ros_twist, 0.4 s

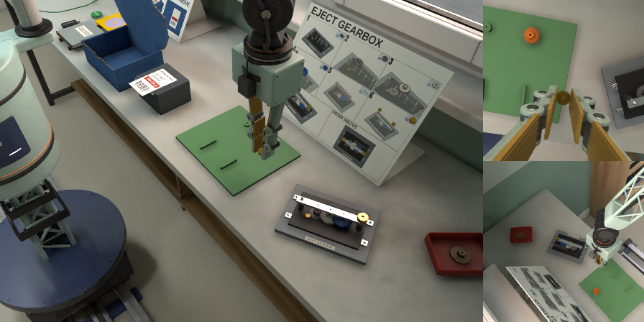R 569 463 113, 0 0 -100, 100 1 0, 21. Camera 1051 0 757, -53 44 -72, 64 77 0

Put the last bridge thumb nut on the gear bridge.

twist: {linear: {x: 0.089, y: -0.002, z: 0.021}, angular: {x: -0.01, y: -0.01, z: 1.32}}
gripper: {position: 0.014}
